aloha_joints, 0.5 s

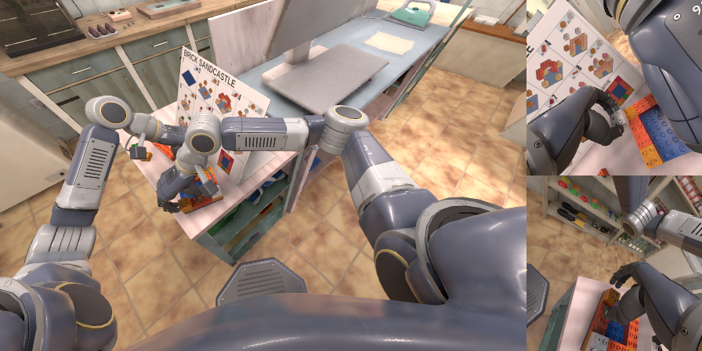R joints 2 79 -83 89 90 -61 -21, 338 167 929, 2 0 -100, -25 97 0, 44, tips 15 17 124, 24 76 125, 7 76 125, -10 40 62, -22 40 55. L joints 44 57 -57 92 79 -91 -39, 485 147 934, 0 0 -100, -27 96 0, 25, tips 15 -28 124, 24 -68 125, 6 -68 125, -10 -43 56, -22 -42 51. Torso joints 542. Base. Camera 103 -9 1389, 53 -9 -84, -17 -99 0
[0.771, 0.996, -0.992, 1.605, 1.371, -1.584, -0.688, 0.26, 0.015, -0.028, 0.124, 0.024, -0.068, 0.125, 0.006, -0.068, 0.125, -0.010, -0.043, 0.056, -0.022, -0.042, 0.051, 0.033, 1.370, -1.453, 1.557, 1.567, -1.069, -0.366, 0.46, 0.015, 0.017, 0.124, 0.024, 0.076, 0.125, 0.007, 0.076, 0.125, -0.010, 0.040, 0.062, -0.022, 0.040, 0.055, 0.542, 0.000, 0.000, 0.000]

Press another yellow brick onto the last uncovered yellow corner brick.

[0.759, 0.927, -1.042, 1.637, 1.317, -1.532, -0.676, 0.11, 0.019, -0.065, 0.107, 0.021, -0.048, 0.119, 0.005, -0.048, 0.117, -0.010, -0.043, 0.056, -0.022, -0.041, 0.051, 0.353, 1.498, -1.422, 2.036, 1.492, -1.145, -0.003, 0.50, 0.015, 0.015, 0.124, 0.024, 0.079, 0.125, 0.007, 0.078, 0.125, -0.010, 0.040, 0.066, -0.021, 0.039, 0.059, 0.541, 0.000, 0.000, 0.000]
